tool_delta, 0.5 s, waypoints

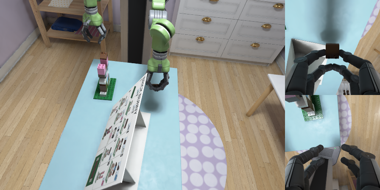R -215 598 909, 0 100 0, -98 0 18, 42, tips 18 -29 147, 18 29 147, -18 29 146, -18 -28 146. L 104 629 601, 1 98 -21, 100 -1 3, 24, tips 19 20 145, 18 -21 146, -18 -4 140, -18 5 141. Base. Camera 1498, 5 75 66, 100 -7 0

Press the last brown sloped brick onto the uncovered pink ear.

R500500500500500500499t500499500m500500500r500500500 L551402412502501505485t500467482i500547471m500527481r500472481 B500500500
